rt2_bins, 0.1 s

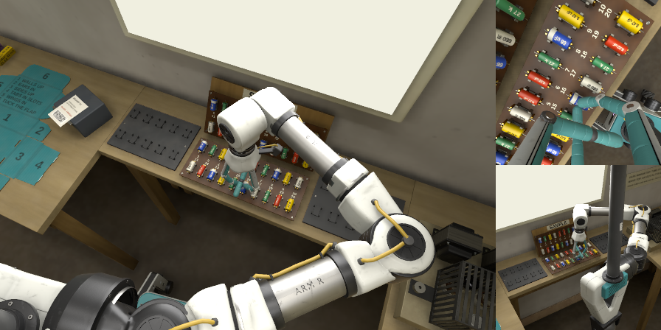R 458 -215 36, 0 0 -100, -99 16 0, 32, tips 0 53 154, 5 2 198, -9 3 201. Base. Camera 96 -335 873, 45 13 -88, 24 -97 -2

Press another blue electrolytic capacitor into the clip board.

0 128 126 131 128 128 128 214 128 128 128 127 128 129 130 128 126 128 128 128
